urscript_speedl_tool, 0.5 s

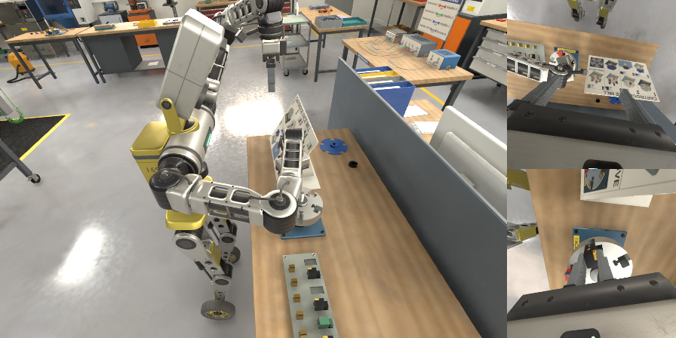R 98 653 629, 0 100 0, 93 0 36, 20. L 35 295 736, 0 100 0, 4 0 100, 110. Base. Camera 1688, -5 67 74, 100 7 0

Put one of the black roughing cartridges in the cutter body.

speedl(in_tool([0.001, -0.001, 0.015, 0.00, 0.03, 0.00]), a=5) # right
rq_move(255) # right
speedl(in_tool([0.000, 0.000, 0.000, 0.00, 0.00, 0.00]), a=5) # left
rq_move(0) # left
set_base([0.000, 0.000, 0.000])
